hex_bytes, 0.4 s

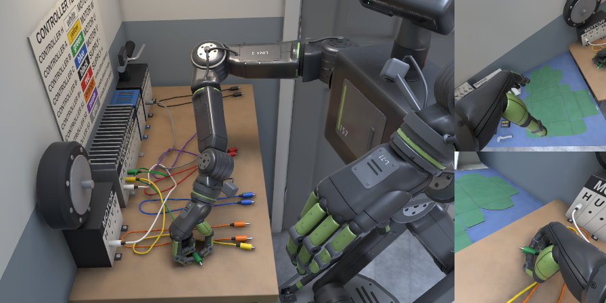R -87 779 578, 20 91 -37, -88 0 -48, 1, tips 18 34 105, 19 57 107, 7 43 71, -10 40 63, -21 39 57. L 127 403 330, 0 100 0, 96 0 26, 96, tips 15 12 123, 21 -106 124, 4 -106 125, -13 -107 122, -28 -104 102. Base. Camera 1634, -1 63 78, 100 2 0

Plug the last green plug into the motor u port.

86F8166BC7EB8058C4FFF80C82C7EC80E7D27EF8018017CD8018007D27FA8047DF800800800800800800000800800800800800800800800800800800800800800800800800800
